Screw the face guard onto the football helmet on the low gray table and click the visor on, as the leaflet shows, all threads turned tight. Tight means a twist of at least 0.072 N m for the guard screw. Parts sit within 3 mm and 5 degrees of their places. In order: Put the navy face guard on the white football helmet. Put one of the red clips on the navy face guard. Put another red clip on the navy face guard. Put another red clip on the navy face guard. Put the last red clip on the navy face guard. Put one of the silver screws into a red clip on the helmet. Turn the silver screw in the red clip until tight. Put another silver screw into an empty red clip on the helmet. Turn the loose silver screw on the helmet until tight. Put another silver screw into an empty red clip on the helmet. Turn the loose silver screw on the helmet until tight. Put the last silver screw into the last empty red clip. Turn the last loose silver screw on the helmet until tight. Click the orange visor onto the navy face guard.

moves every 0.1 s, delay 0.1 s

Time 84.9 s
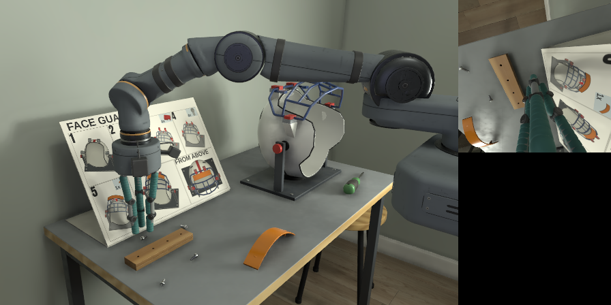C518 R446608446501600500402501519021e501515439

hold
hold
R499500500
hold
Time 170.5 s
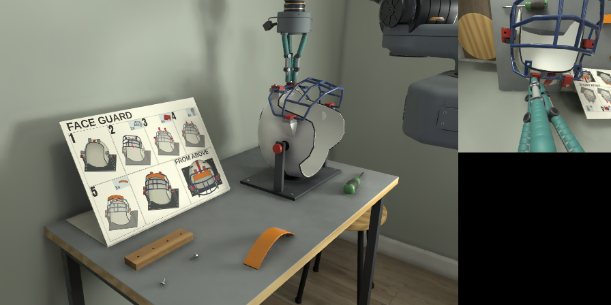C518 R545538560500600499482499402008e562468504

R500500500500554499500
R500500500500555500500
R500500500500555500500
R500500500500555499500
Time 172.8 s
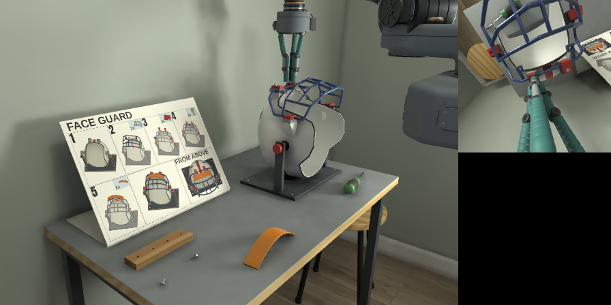C518 R545537560501600500495500400013e562466504

R500499501500446501500
R500500500500446501500
R500500500500445500500
R499500500500444500500
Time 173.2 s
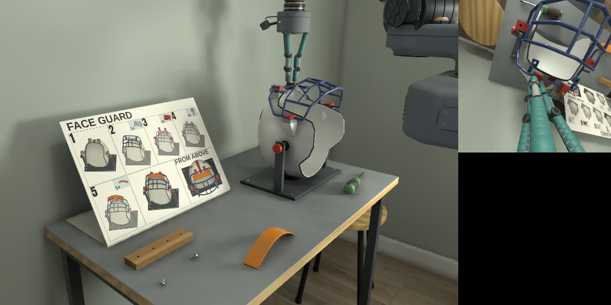C518 R545537560501600500563499422013e564463505

R500500500500446500500
R501500500500446501500
R500499500500446501500
R500500500500445500500
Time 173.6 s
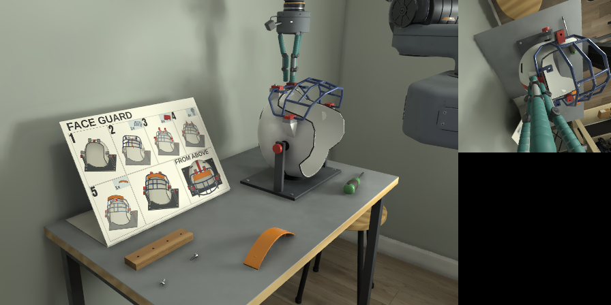C518 R545537560500600500600500493013e567462505

R500500500500445500500
R500500500500445500500
R500500500500445500500
R500500500500445500500
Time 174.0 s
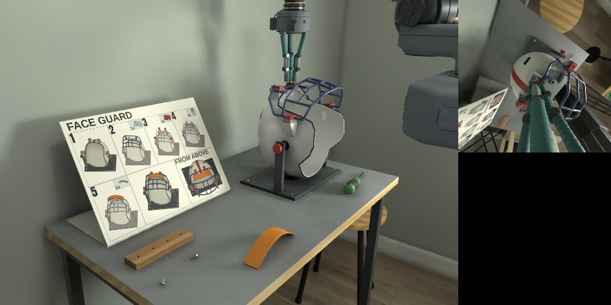C518 R545537560500600500572499569013e568462506

R500500500500446500500
R500500500500445500500
R500500500500445500500
R500500500500445500500
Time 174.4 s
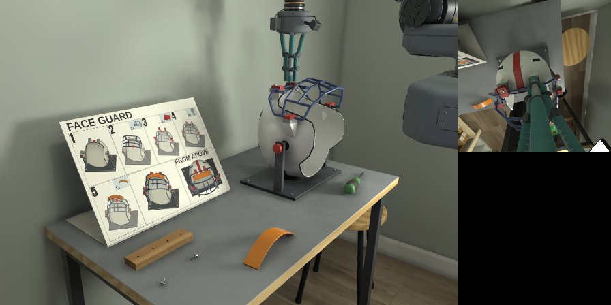C518 R545537560500600500487500599013e569462506

R500501500500445500500
R500501500500448500500
R500500500500457500494
R500499500500490500500
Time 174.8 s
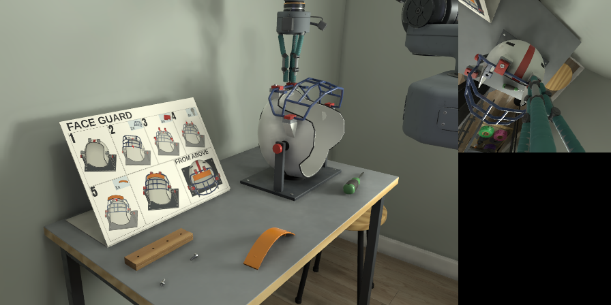C518 R545538560500600500430500571012e570463507

R500499500500525500500
R499500500500545500500
R499499500500553500500
R499499500500555500497
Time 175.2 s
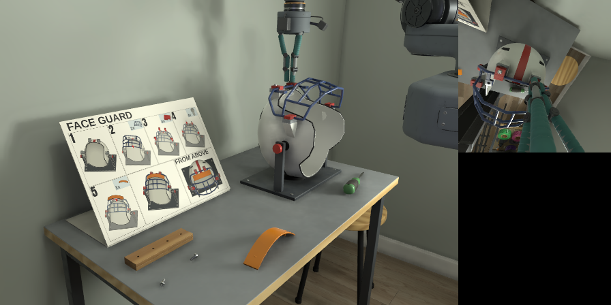C518 R545538560500600500489500599008e569462506

R499499501500555500500
R499499501500555500500
R499499501500554500500
R499499500500555500500
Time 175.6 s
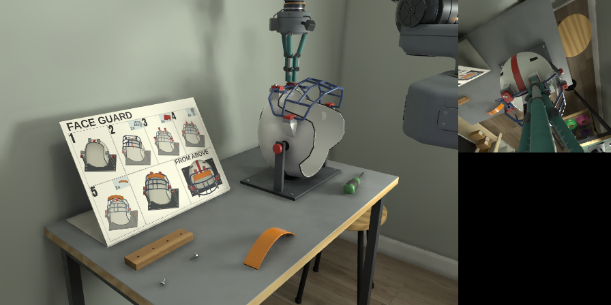C518 R545538560501600500557500582007e567462506

R499499500500555500500
R499499500500555500500
R499499501500556500500e499498499
R499499500501555500500
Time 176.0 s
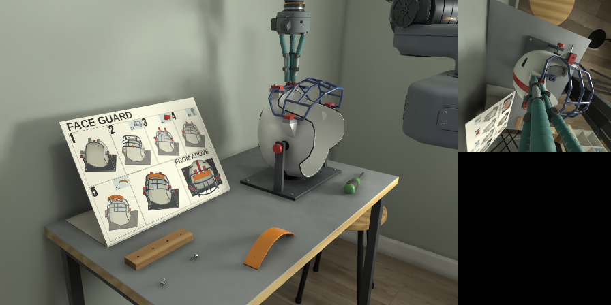C518 R545538560501600499599499512007e566462506

R500499501501554500500
R499499500500555500500
R500499500500555500500
R500499500500555500500
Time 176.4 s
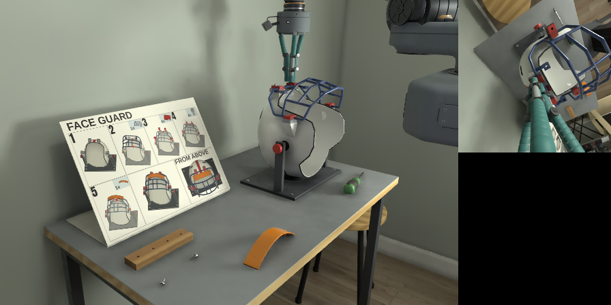C518 R545538560500600500576499435008e565462505

R500499500500555500500
R500499500500554500500
R500499500500555500500
R500499500500555499500
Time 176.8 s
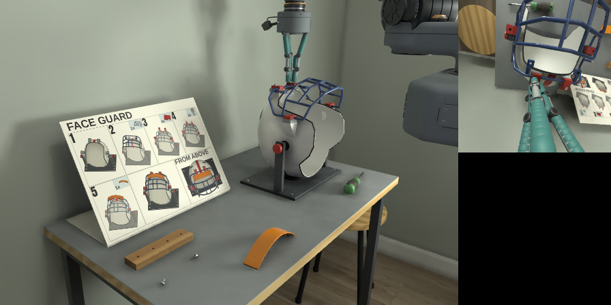C518 R545538560500600499504499400008e563465505

R500499500500555499500
R500499500501555500500e494513498
R500499500501555500500
R500499500500555500500
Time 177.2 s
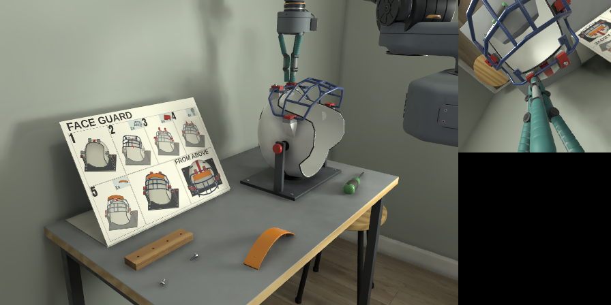C518 R545538560500600500429500430008e561470504

R500499500500554500500
R500499500500552500500
R500499500500547499500
R500499500500529500500
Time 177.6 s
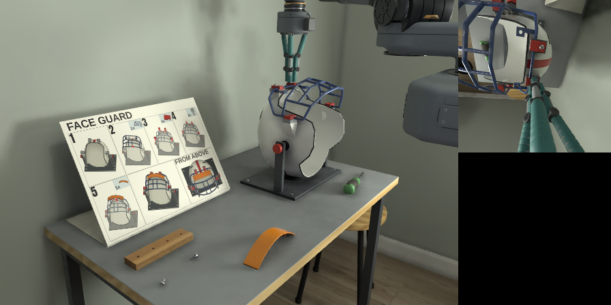C518 R545538560501600500400501505007e560474504

R500499500500510500500
hold
hold
R500499500500481500505
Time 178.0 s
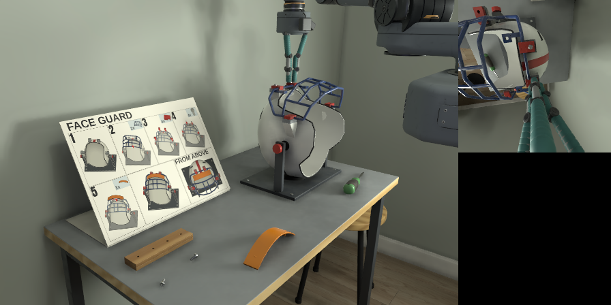C518 R545538560501600500400501505007e560475505

R500499500500462500500
R500500500500450500500
R500501500500444500500
R500500500500442501500
